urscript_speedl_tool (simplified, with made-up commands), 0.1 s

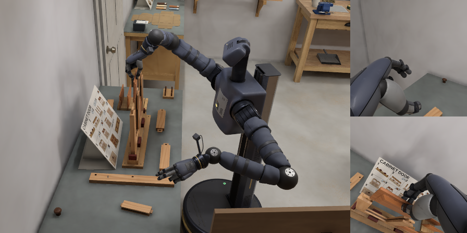R -156 799 1492, 3 100 -4, -100 3 3, 0, tips 15 38 124, 25 53 125, 7 54 125, -10 43 56, -22 42 51. L 3 1027 1068, -77 63 9, 46 45 77, 65, tips 15 -7 124, 23 -86 125, 6 -86 125, -10 -40 66, -21 -39 59. Base. Camera 1268, 3 56 82, 100 -5 0

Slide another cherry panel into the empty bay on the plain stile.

right: speedl(in_tool([0.000, 0.003, 0.034, -0.08, -0.06, -0.02]), a=5)
right: rq_move(255)
right: set_thumb([0.000, 0.000, 0.000])
right: set_index([0.000, 0.000, 0.000])
right: set_middle([0.000, 0.000, 0.000])
right: set_ring([0.000, 0.000, 0.000])
right: set_little([0.000, 0.000, 0.000])
left: speedl(in_tool([0.000, 0.000, 0.000, 0.00, 0.00, 0.00]), a=5)
left: rq_move(83)
left: set_thumb([0.000, 0.000, 0.000])
left: set_index([0.000, 0.000, 0.000])
left: set_middle([0.000, 0.000, 0.000])
left: set_ring([0.000, 0.000, 0.000])
left: set_little([0.000, 0.000, 0.000])
set_base([0.000, 0.000, 0.00])
